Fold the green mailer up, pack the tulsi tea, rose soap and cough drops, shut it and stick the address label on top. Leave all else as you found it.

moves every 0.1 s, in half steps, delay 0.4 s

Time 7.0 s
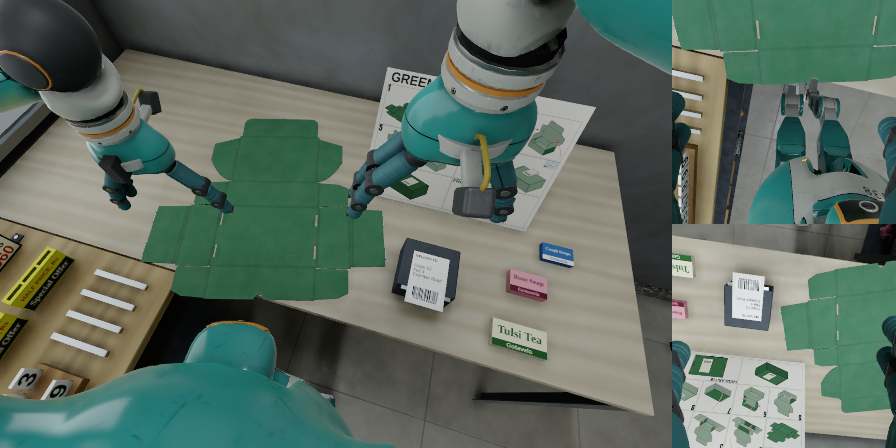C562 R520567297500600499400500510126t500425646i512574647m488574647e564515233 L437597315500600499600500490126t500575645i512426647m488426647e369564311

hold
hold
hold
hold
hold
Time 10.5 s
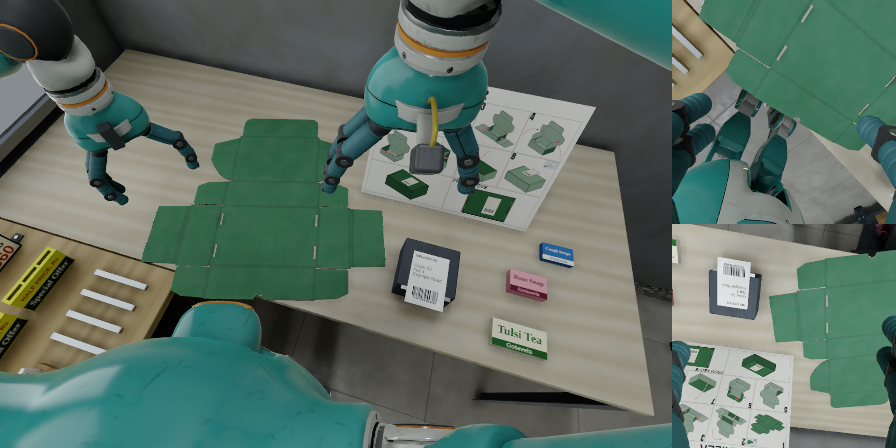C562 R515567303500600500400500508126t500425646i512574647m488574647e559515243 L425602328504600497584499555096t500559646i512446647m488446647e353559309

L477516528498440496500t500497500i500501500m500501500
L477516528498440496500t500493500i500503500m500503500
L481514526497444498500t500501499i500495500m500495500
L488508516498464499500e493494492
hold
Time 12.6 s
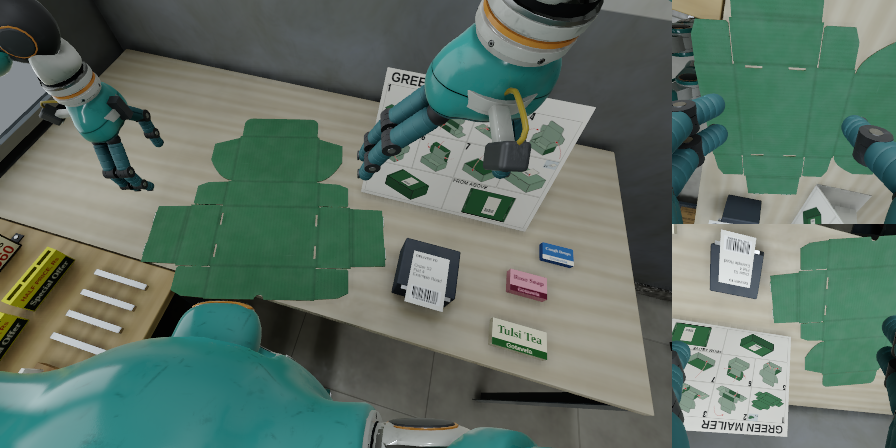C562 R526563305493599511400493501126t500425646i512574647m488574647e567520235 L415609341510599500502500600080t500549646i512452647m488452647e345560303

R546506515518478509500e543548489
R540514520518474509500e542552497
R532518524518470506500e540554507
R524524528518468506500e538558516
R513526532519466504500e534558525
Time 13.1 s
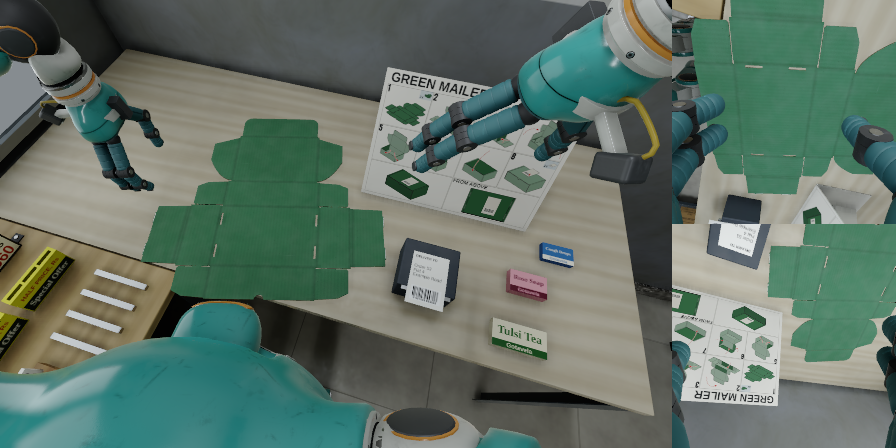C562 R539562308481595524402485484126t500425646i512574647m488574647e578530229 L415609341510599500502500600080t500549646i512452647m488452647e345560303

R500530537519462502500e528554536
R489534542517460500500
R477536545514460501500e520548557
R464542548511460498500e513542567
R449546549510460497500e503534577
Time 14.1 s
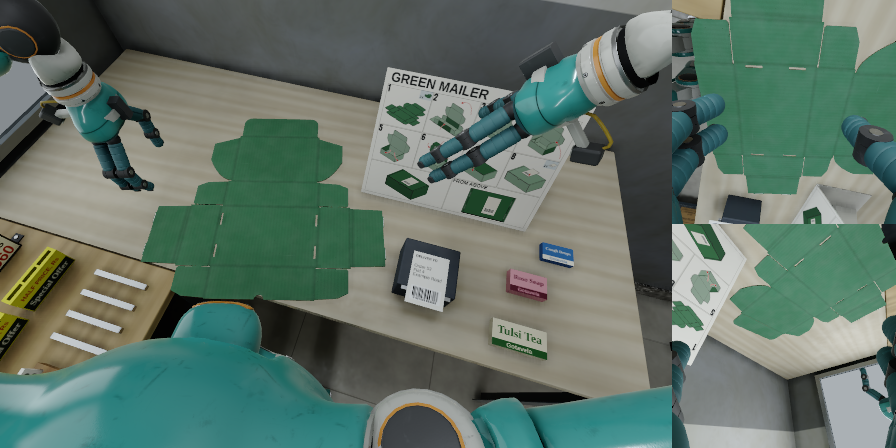C562 R538578328454585527438491422126t500425646i512574647m488574647e593558249 L415610341510599500502500600080t500549646i512452647m488452647e345561303

R430548520496474482500e459490575
R435544514496476482500e457482565
R441538509499476482500e454478558
R450540507500478480500e456482552
R456534505500480480500e457478545
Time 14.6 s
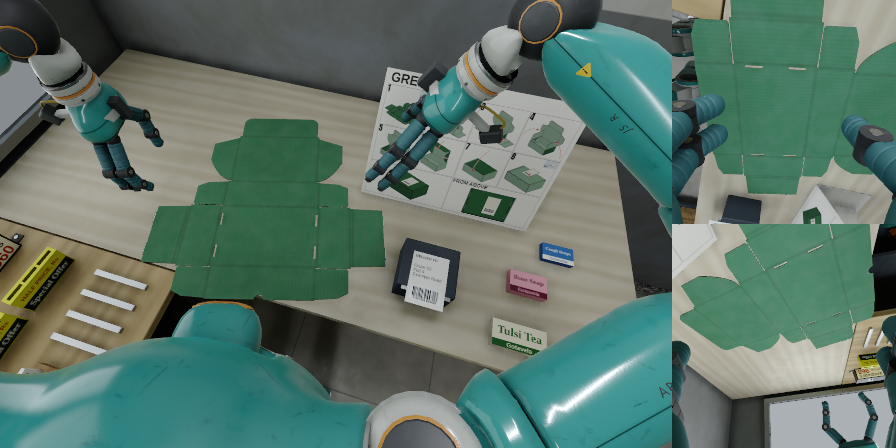C562 R519592336456589511464494407126t500425646i512574647m488574647e587561272 L415609341510599500502500600080t500549646i512452647m488452647e345561303

R464526505502482481500e457476538
R470524503502484481500e462478531
R477520500502486484500e466480525
R482518501501490486500e470484520
R486510502501492488500e474484515
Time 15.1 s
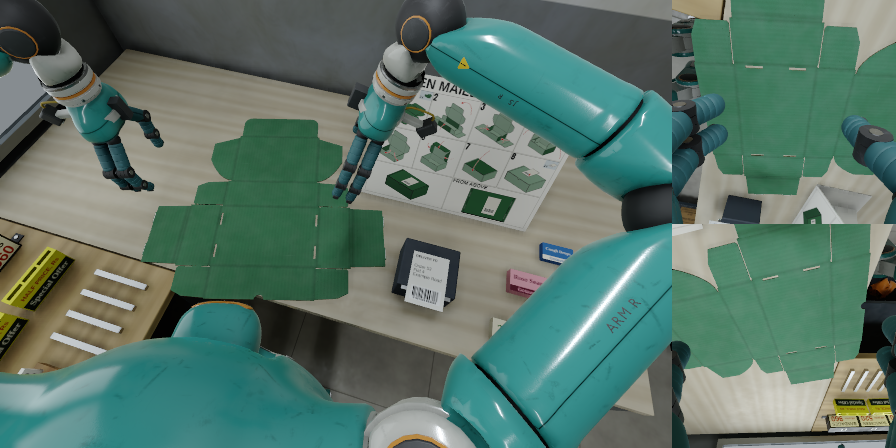C562 R504604339473596501484497401126t500425646i512574647m488574647e575556288 L415610341510599500502500600080t500549646i512452647m488452647e345561303

R492510501502494491500e484488508
R497508500501496496500e491494506
R497500500501498498500
hold
hold
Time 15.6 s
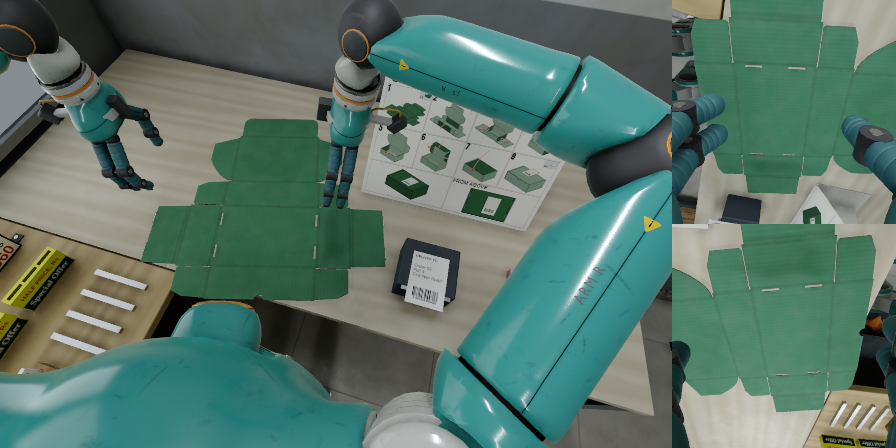C562 R498609340487599500496499400126t500425646i512574647m488574647e566550294 L415609341510599500502499600080t500549646i512452647m488452647e345560303

hold
hold
R505526484503476500500t500507500i500493500m500493500 L524532498498500496500
R509550467506454499500t500512500i500488500m500488500 L548562496498500493500
R513560460507446500500t500511500i500489500m500489500 L556572495498500493500
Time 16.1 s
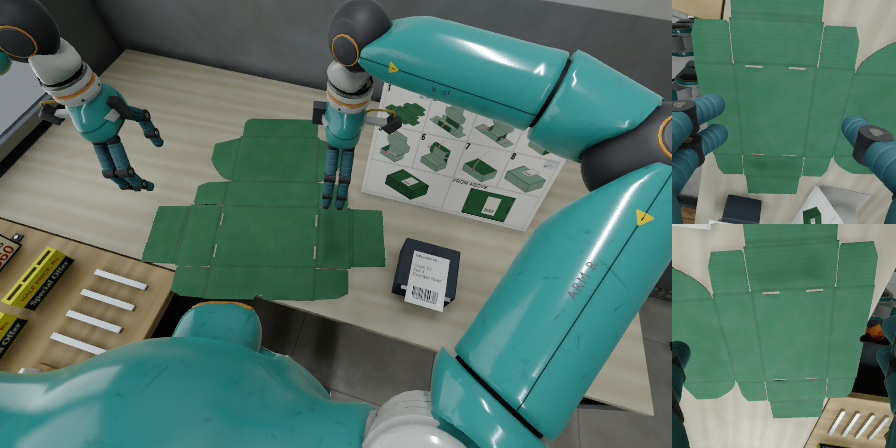C562 R497610340489599500498500400126t500425646i512574647m488574647e564550295 L415609341510599500502500600080t500549646i512452647m488452647e345561303

R511556458507446500500t500509499i500490499m500490499 L555570496499500492500
R510558460507446500500t500507500i500489500m500489500 L554570495499500492500
R509558462507446500500t500506500i500489500m500489500 L554570495499500492500
R510558460504446501500t500506500i500488500m500488500 L555570496500500493500
R510558460504446501500t500507500i500489498m500489498e516520489 L555570496500498493500
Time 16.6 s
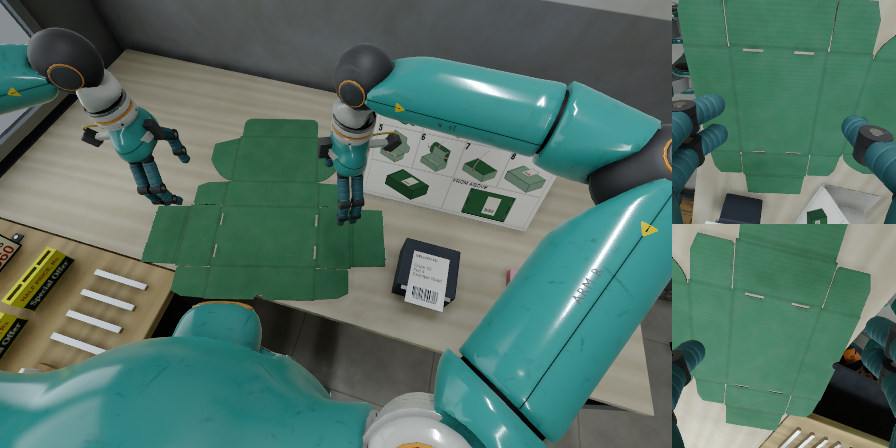C562 R499620333489599501530504405108t500437646i512562647m488562647e569554293 L425622340515599499502501600080t500549646i512452647m488452647e348566307

R510558460507446500500t500507500i500489493m500489493 L554570495499498492500
R510558460507446500500t500508500i500488487m500488487 L554570495499500492500
R510560460507446500500t500508498i500488486m500488486 L555572493499500492500
R511558461507448500500t500509494i500489490m500489490 L555570496499500492500
R511558461506448499500t500509491i500489496m500489496 L555570496499500492500
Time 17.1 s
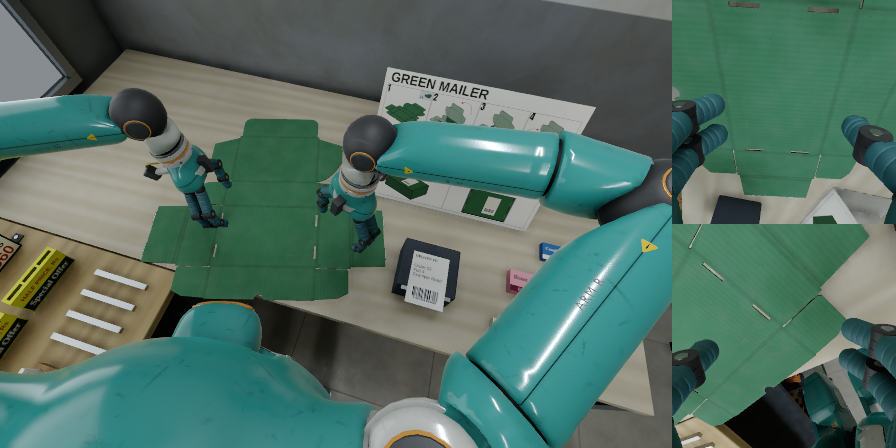C562 R502636322488599501573509433081t500447646i512545646m488545646e575561290 L440641338522598498501502600080t500549646i512452647m488452647e356577314

R510558463504448501500t500510488i500490499m500490499 L551568495499500492500e537542510
R507562468505456504500t500511489i500495500m500495500 L534556495
R504566475505466504500t500510493i500496500m500496500 L516542499
R501572486504480505500t500507497e503536502 L506534499
R501570496501494508500t500506499 L500528500
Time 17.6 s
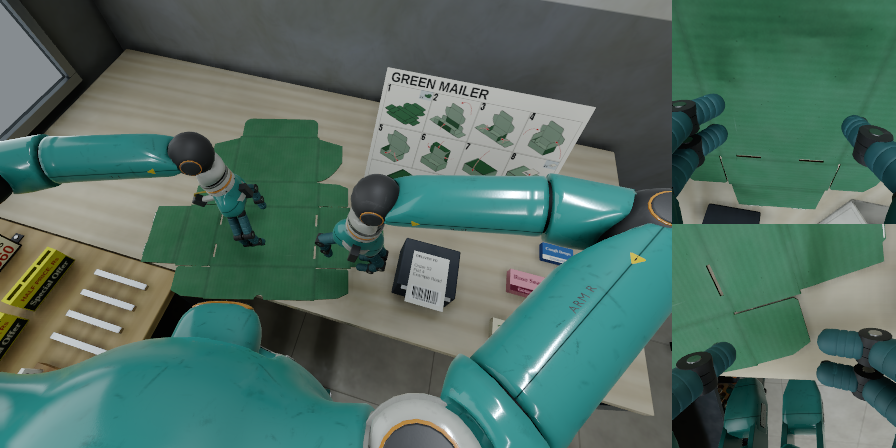C562 R505652311487599500597513478048t500461639i512526631m488526631e579569287 L455661337529596496502504600080t500549646i512452647m488452647e366591319

R500544500t500505500 L499516502
Rt500504499i500499499m500499499
Rt500505499i500498499m500498499 L498512499
Rt500500499i500499500m500499500
Rt500501500i500501500m500501500 Lt500501500i500502501
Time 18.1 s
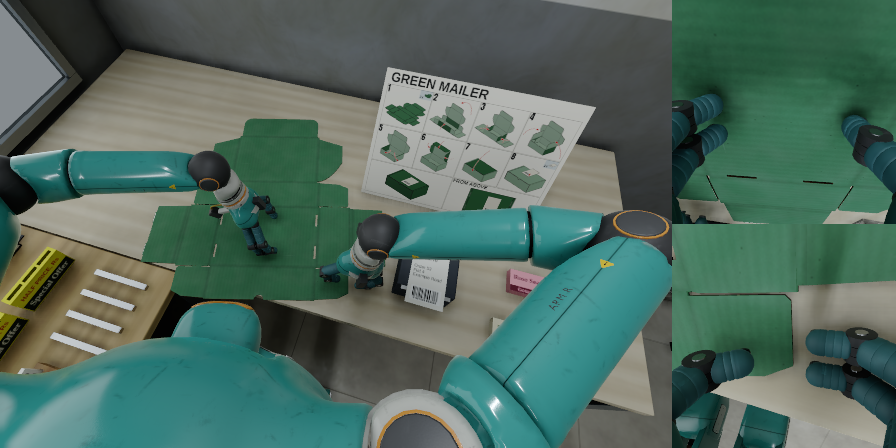C562 R505670306482598500598518499030t500474630i512521631m488521631e580579287 L459670336530595496502504600080t500549645i512451646m488452647e371597320

hold
hold
R500498503
Li500503501
Li500503502
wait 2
R499506502500500503500 L498518499
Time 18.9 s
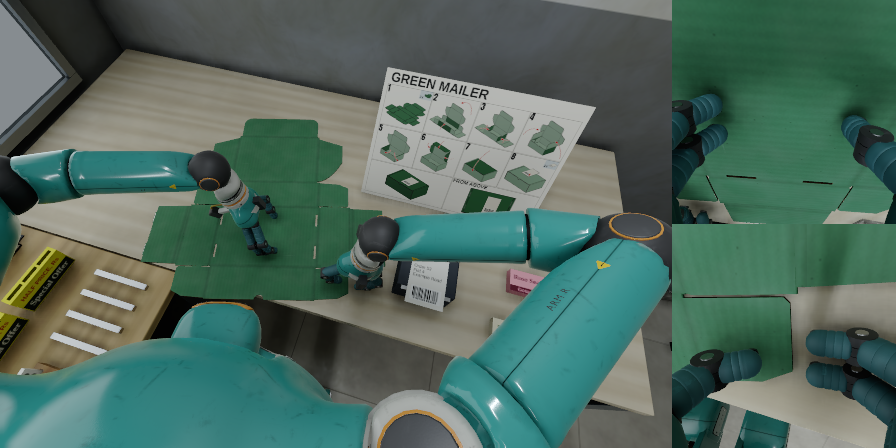C562 R505670306482598500598518499026t500478629i512521630m488521630e580580287 L459670336530595496502504600080t500549645i512451646m488452647e371597320

R498514503501500506500 L498524499i500503501
R495518504 L498526499
R492520501 Lt500501501
R488514503 Li500504502
R483508502
R484504501500500503500i500501502m500501502 Li500505502
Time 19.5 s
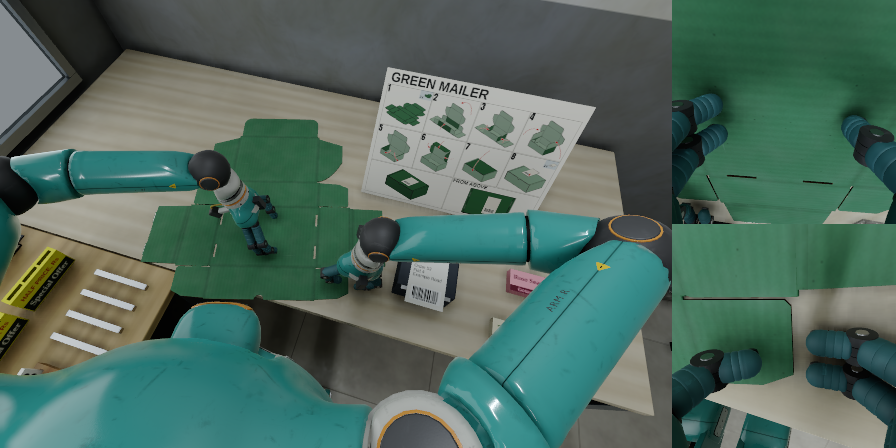C562 R505672306480598500598520499026t500478629i512521630m488521630e581581286 L459670336530595495502504600080t500549645i512451646m488452647e371597320

R489502502499500504500
R492496501498500509500i500501503m500501503 Lt500502500
R493490502500500513500
R496484502501500518500 Li500506502
R496478502501500526500i500497500m500497500
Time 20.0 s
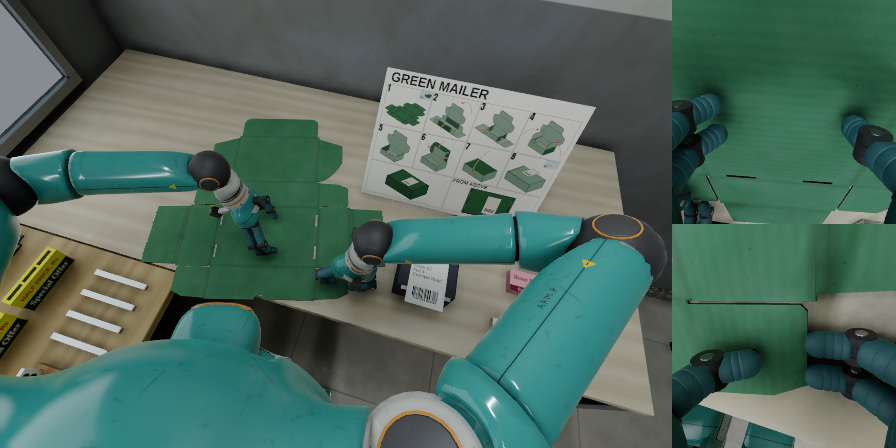C562 R502674306480598501598520499026t500478629i512521629m488521629e579583288 L459670336530595496502504600080t500549646i512451646m488452647e371597320

R493472502500500530500i500496499m500496499
R490470503500498530500i500495498m500495498
R486470502500498530500i500494498m500494498 Li500506502
R483470502500500530500i500493497m500493497
R479472504501500528500m500493498 Lt500502501i500507502
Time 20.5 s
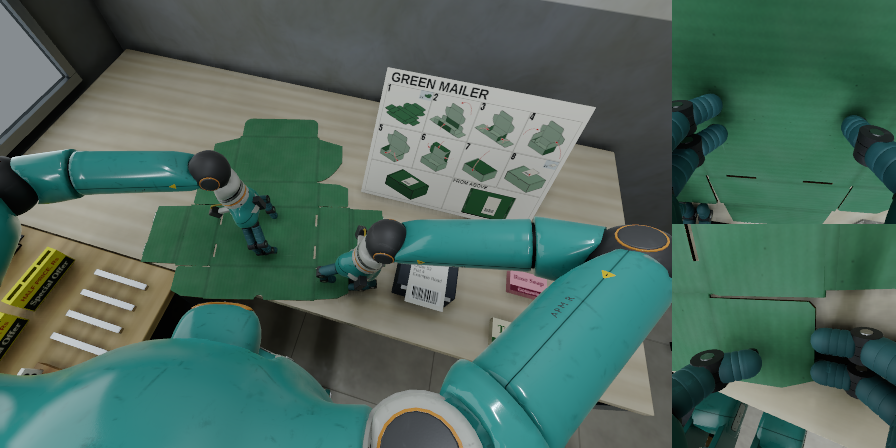C562 R501670306467594500594533499030t500478629i512524633m488525633e583582283 L459670336530595495502504600080t500549645i512451646m488452647e371598320

R476474505501500526500i500493498m500493498e508496486
R474474505502500524500
R471478506502500521500m500497501
R471482506500498517500m500500502 Lt500501500
R469484505499498512500i500502502m500502503
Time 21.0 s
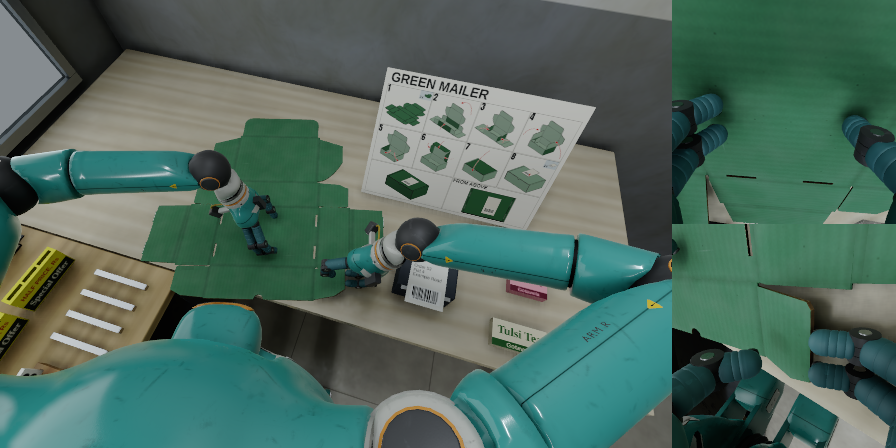C562 R499662306444583500583556499027t500478629i512522630m488522630e589579273 L459670336530595495502504600081t500549645i512451646m488452647e371597320

R465488504500500507500i500504503m500504503
R460492503i500505504m500505504 Lt500501500
R459500505500500500500i500506504m500506504 Lt500500501
R456508502499500494500i500506503m500508504
R452512501499500484500i500502500m500505502 Lt500500501
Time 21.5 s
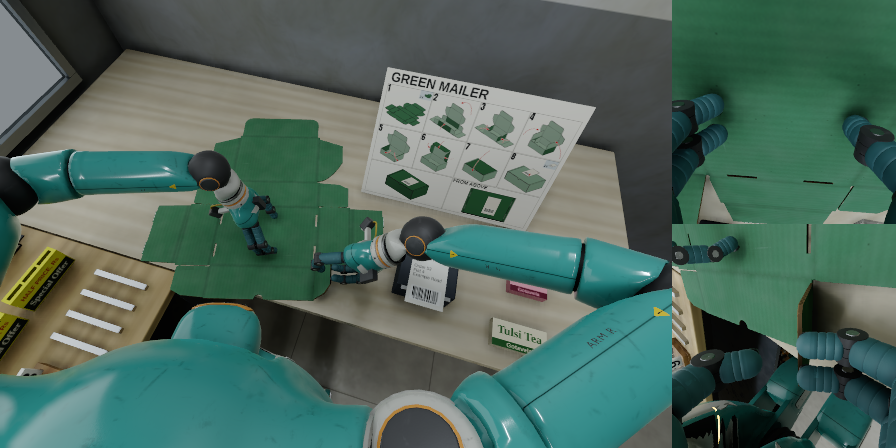C562 R492655306432573501573568499020t500478629i512516628m488515628e590579272 L459670336530595495502504600081t500550646i512452646m488452647e371598320

R449516502499500474500e443496577 Lt500501500
R450522503500500470500i500500499m500500499e432500581 Lt500500499
R452526504500500470500m500498498e425508577
R458534503498502469500
R462538501499502467500m500498499 Li500507502
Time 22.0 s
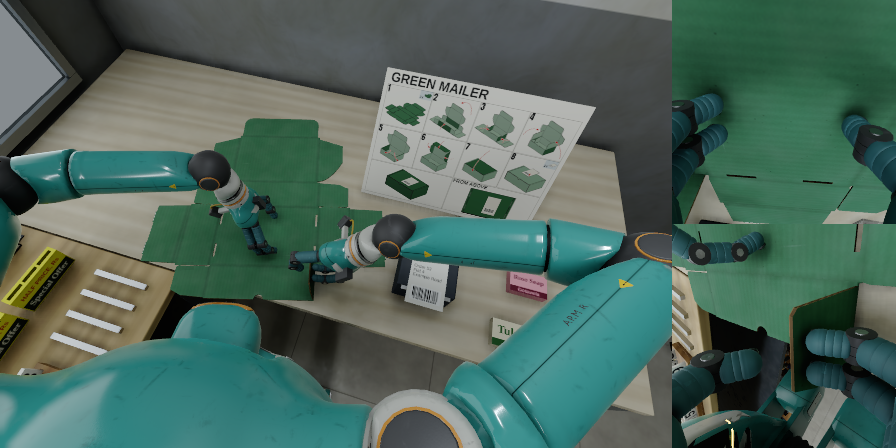C562 R481656307435576500576565499027t500478629i512521631m488522632e583581283 L459670336530595496502504600080t500549646i512451647m488452647e371598320

R469540502500502470500 L498526499503498500500t500500501
R476538502500500473500
R486530502500500483500
R493520500499500492500
hold
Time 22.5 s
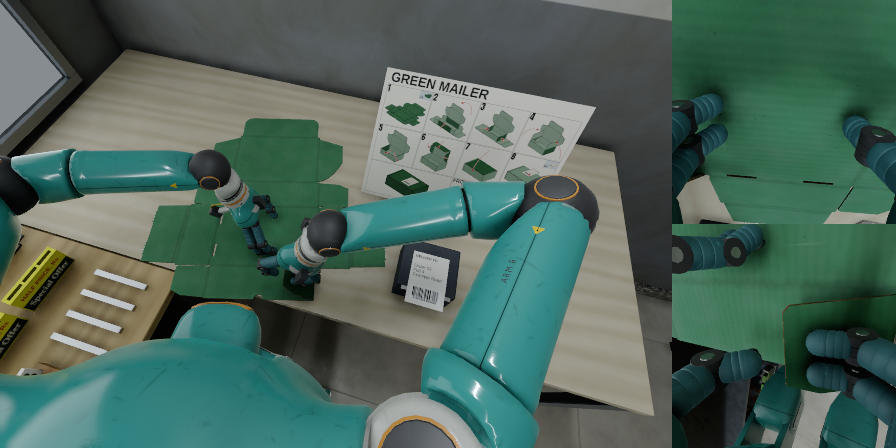C562 R469664307460592500592540499026t500478629i512521630m488521631e562583303 L459670336530595495502505600081t500550645i512451647m488452647e371597320

Li500508502
R499504502500500500500i500500501 Li500508501
hold
R503498502
R520474503498500499500
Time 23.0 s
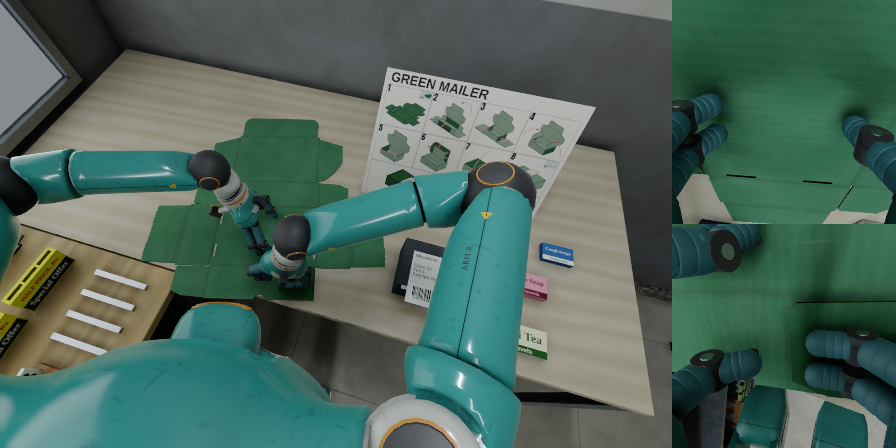C562 R466670307474597500597526499026t500478629i512521630m488520630e551586310 L459670336530595495502504600080t500549645i512451647m488452647e371597320

R539450504 Li500508502
R556448509e555446469 Lt500499501
R563462512500500503500e564454461
R561476525499500504500 Lt500499500i500509502
R555490541
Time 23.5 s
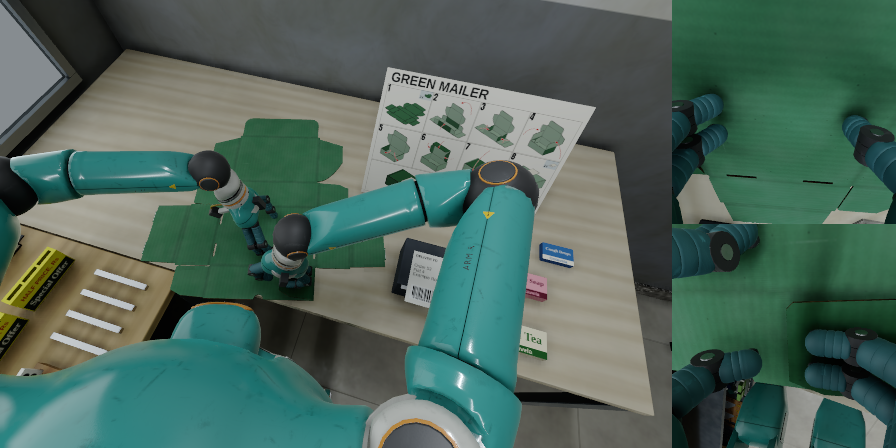C562 R468668307475597500597525499026t500478629i512521631m488521630e552584309 L459670336530595495502504600081t500550645i512451646m488452647e371597320

R543494569
R534498592
R537504605500500497500
R544510608500500493500
R550514607500500493500e482506514
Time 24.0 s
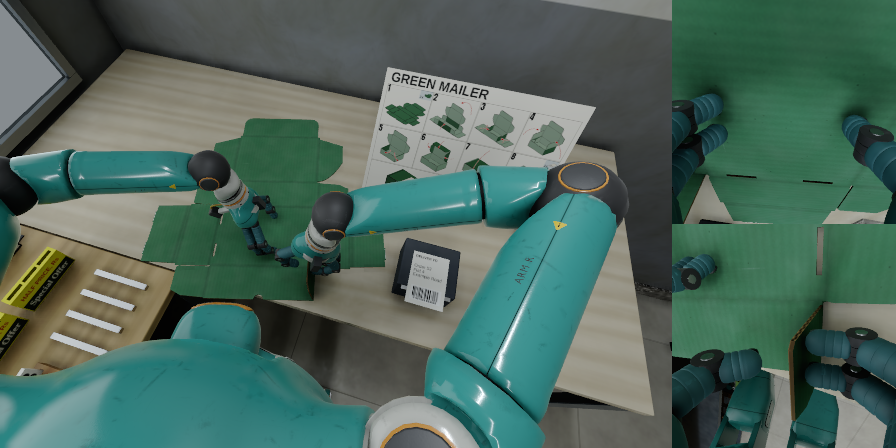C562 R483658312473596500596527499026t500478629i512521631m488521630e567574300 L459670336530595495502504600080t500549646i512451646m488452647e371598320

R553514607500500493500
R552514608502500491500 Li500510502
R551520603502500491500
R537540577501500496500
R521558548
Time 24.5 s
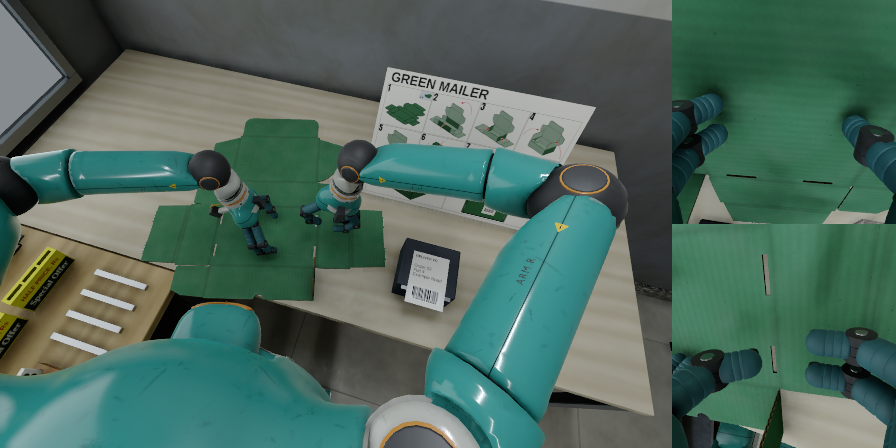C562 R495660339477597500597523498026t500478629i512521631m488521630e566575301 L459670336530595495502504600080t500549645i512451646m488452647e371597320

R508544523 Li500510501
hold
Lt500499501
hold
hold
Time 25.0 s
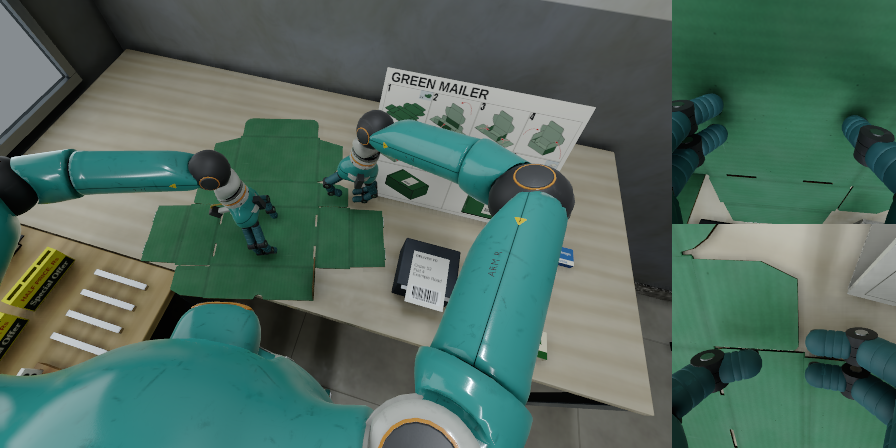C562 R505668361481598499598519499026t500478629i512521631m488521630e558583306 L459670336530595495502505600080t500549645i512451647m488452647e371597320

hold
R500504503 Lt500498500i500510501
R500506503
hold
R500502503 Li500511502
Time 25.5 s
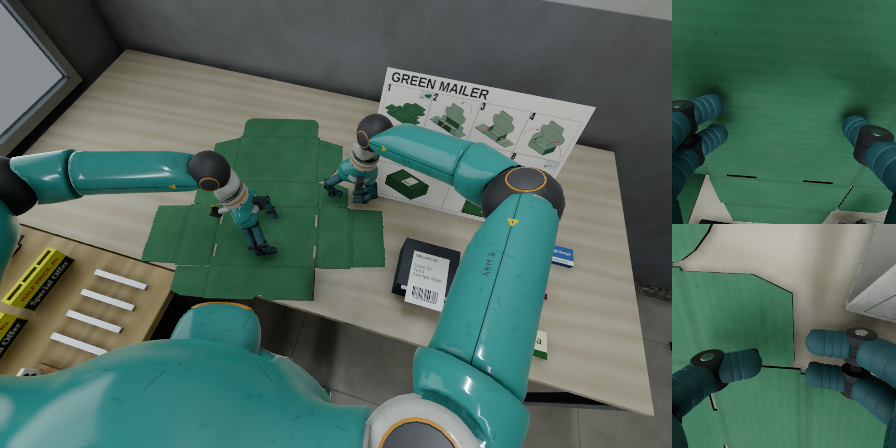C562 R506670362481598500598519499026t500478629i512521631m488521630e558584306 L459670336530595495502504600080t500550646i512452646m488452647e371597319

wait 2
R494520501500500503500
R488534499499502504500
R486528499
R484512501499500502500m500501501
R484508501499500504500
